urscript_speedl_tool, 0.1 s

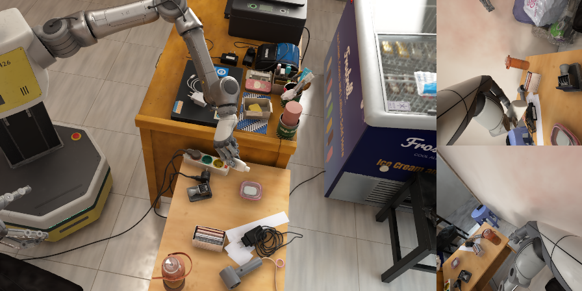R -382 854 414, 61 58 54, 39 38 -84, 104, tips 9 -10 133, 25 112 135, 7 113 135, -11 113 131. L 127 1018 704, 51 75 -41, 46 17 87, 7, tips 16 -34 134, 17 -67 135, 7 -49 67, -11 -47 60. Camera 1212, 6 80 60, 100 -7 0

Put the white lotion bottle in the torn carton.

speedl(in_tool([0.000, 0.000, 0.000, 0.00, 0.00, 0.00]), a=5) # right
rq_move(0) # right
set_thumb([0.000, 0.000, 0.000]) # right
set_index([0.000, 0.000, 0.000]) # right
set_middle([0.000, 0.000, 0.000]) # right
set_ring([0.000, 0.000, 0.000]) # right
speedl(in_tool([-0.035, 0.218, -0.090, -0.08, -0.08, -0.44]), a=5) # left
rq_move(255) # left
set_thumb([0.000, 0.000, 0.000]) # left
set_index([0.000, 0.000, 0.000]) # left
set_middle([0.000, 0.000, 0.000]) # left
set_ring([0.000, 0.000, 0.000]) # left
